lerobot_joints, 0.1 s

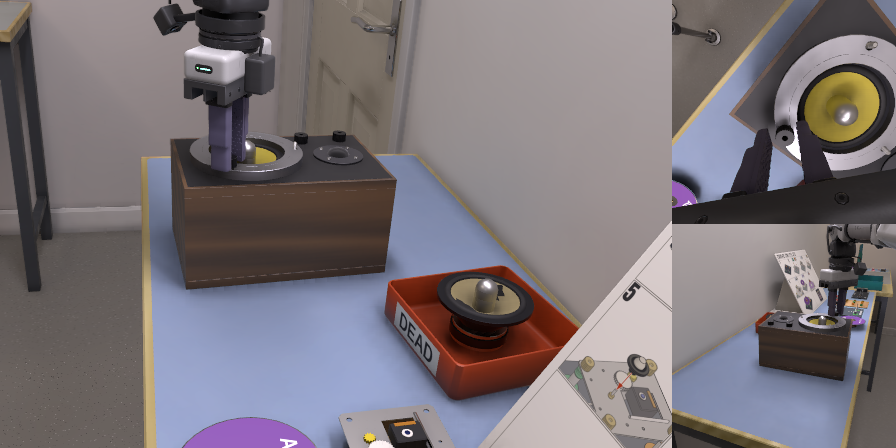R joints -53 109 75 126 66 90 -27, 589 -95 155, 0 0 -100, 76 65 0, 25. Torso joints 596. Base. Camera 303 -763 433, 49 75 -44, 86 -51 8
{"j1.pos": -52.5, "j2.pos": 108.8, "j3.pos": 74.8, "j4.pos": 126.4, "j5.pos": 66.2, "j6.pos": 90.5, "j7.pos": -27.1, "grip.pos": 23, "t1.pos": 595.7, "forward.pos": 0.0, "left.pos": 0.0, "turn_left.pos": 0.0}

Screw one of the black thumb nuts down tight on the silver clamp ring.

{"j1.pos": -52.6, "j2.pos": 109.4, "j3.pos": 75.2, "j4.pos": 126.3, "j5.pos": 65.9, "j6.pos": 90.0, "j7.pos": -56.4, "grip.pos": 23, "t1.pos": 596.1, "forward.pos": 0.0, "left.pos": 0.0, "turn_left.pos": 0.0}
